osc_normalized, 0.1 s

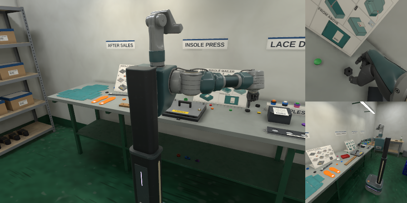R 711 -403 60, 0 0 -100, 100 0 0, 29, tips 15 16 125, 15 77 126, 6 44 74, -10 40 66, -21 40 59. Base. Camera -743 -427 603, 81 47 -35, 48 -87 -4

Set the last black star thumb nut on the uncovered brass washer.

[-0.001, 0.006, -0.026, -0.004, -0.004, 0.007, 0.41, 0.000, 0.000, 0.000, 0.000, 0.000, 0.000, 0.000, 0.000, 0.000, 0.000, 0.000, 0.000, 0.000, 0.000, 0.000, 0.000, 0.000, 0.000]
